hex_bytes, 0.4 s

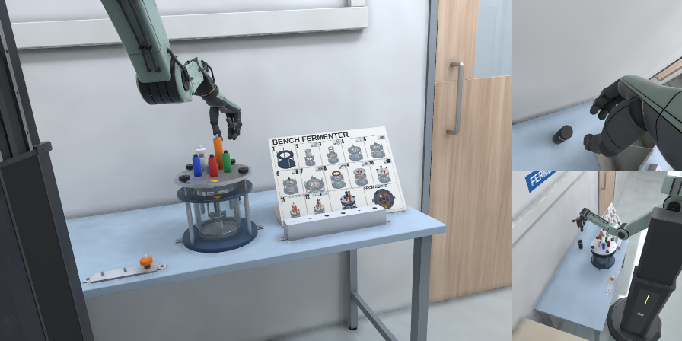R -124 167 1210, -1 100 0, 67 1 74, 40, tips 19 27 148, 31 85 150, 9 86 150, -13 48 80. Base. Camera 439, -2 24 97, 100 8 0

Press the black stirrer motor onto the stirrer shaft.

87F8F58477F97F0948A78800800800800800800800800800800800800800800800
